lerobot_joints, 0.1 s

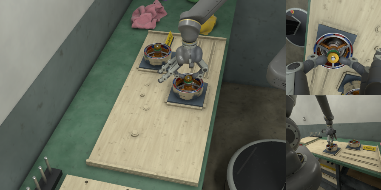R joints -37 26 -1 114 -11 47 -13, 455 286 113, 0 0 -100, 81 58 0, 32, tips 0 -29 158, 30 123 159, 0 27 160, -30 125 157. Torso joints 807. Camera -224 1376 1174, 49 -56 -67, -78 -62 -6
{"j1.pos": -37.0, "j2.pos": 25.6, "j3.pos": -1.3, "j4.pos": 114.2, "j5.pos": -11.3, "j6.pos": 46.6, "j7.pos": -12.6, "grip.pos": 21, "thumb_x.pos": 0.0, "thumb_y.pos": -29.1, "thumb_z.pos": 157.8, "index_x.pos": 30.3, "index_y.pos": 122.6, "index_z.pos": 158.9, "middle_x.pos": 0.0, "middle_y.pos": 26.6, "middle_z.pos": 159.9, "ring_x.pos": -30.3, "ring_y.pos": 124.8, "ring_z.pos": 157.0, "t1.pos": 807.4}

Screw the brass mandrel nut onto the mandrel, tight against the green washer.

{"j1.pos": -31.5, "j2.pos": 25.6, "j3.pos": 5.1, "j4.pos": 114.4, "j5.pos": -15.5, "j6.pos": 46.6, "j7.pos": -35.5, "grip.pos": 21, "thumb_x.pos": 0.0, "thumb_y.pos": -29.1, "thumb_z.pos": 158.0, "index_x.pos": 30.3, "index_y.pos": 125.1, "index_z.pos": 156.5, "middle_x.pos": 0.0, "middle_y.pos": 26.7, "middle_z.pos": 159.8, "ring_x.pos": -30.3, "ring_y.pos": 124.8, "ring_z.pos": 157.2, "t1.pos": 807.4}
